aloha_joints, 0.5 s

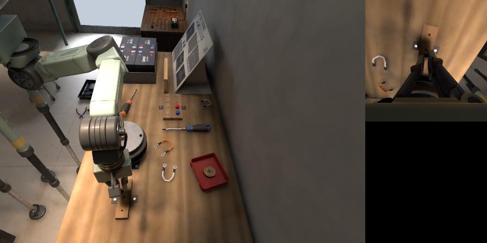R joints 16 111 94 77 68 91 -8, 556 -487 69, 0 0 -100, -100 -10 0, 8. Torso joints 595. Camera 649 -766 636, 18 66 -73, 98 -19 7
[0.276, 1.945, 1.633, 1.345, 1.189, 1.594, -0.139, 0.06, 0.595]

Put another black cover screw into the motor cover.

[0.192, 2.001, 1.493, 1.425, 1.156, 1.703, -1.291, 0.04, 0.595]
